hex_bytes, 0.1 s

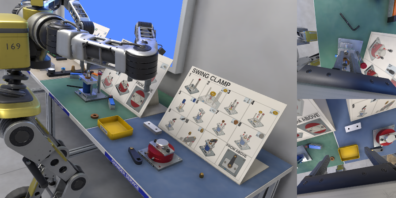R 4 370 1001, 0 100 0, 59 0 -81, 108. L -265 438 1288, 0 100 1, 85 0 52, 19. Base. Camera 567, 5 40 92, 99 -12 0

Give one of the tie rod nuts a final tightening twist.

8008008008008008000548087FE83F800800800D35800800800
